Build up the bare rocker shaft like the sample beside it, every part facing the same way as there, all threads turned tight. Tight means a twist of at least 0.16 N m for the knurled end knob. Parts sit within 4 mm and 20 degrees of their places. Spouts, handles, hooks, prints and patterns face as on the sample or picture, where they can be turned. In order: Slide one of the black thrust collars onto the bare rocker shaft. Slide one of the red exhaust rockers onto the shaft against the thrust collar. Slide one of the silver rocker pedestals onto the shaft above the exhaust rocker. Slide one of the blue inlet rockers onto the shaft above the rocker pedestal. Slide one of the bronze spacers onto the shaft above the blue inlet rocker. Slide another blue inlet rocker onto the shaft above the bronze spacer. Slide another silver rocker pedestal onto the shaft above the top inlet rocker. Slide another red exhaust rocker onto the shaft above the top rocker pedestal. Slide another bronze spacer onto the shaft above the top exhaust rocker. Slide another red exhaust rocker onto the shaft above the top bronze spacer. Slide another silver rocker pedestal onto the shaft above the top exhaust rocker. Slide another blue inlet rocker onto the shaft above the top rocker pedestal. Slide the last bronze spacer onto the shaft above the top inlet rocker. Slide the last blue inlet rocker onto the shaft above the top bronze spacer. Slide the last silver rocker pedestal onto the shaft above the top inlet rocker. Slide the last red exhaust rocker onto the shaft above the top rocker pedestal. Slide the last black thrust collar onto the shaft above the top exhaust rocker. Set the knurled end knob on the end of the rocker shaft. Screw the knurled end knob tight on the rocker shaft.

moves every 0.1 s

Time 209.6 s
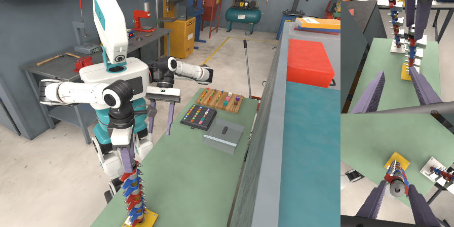C536 R465635360500600499512499401050e401586396 L488628390487576437402501520056e543611481

R500500500501446500500e501503499
R500500500500446500500
R500500500500445500500 L500500500
R500500500500445500500
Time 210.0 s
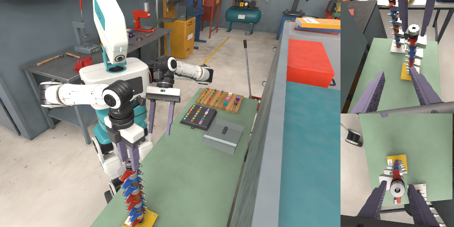C536 R465635360500600500581500441047e402587395 L488628390487576437402501520056e543611481

R500500499500449500500
R500500500500468500500
hold
hold
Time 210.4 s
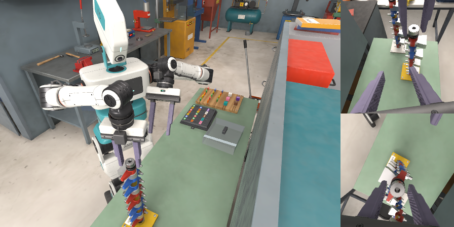C536 R465635360500600500599500486047e402589394 L488628390487576437402501520056e543611481

R500500500500500500460
R500500500500500500460
R500500500500500500460
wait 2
R500500500500501500471
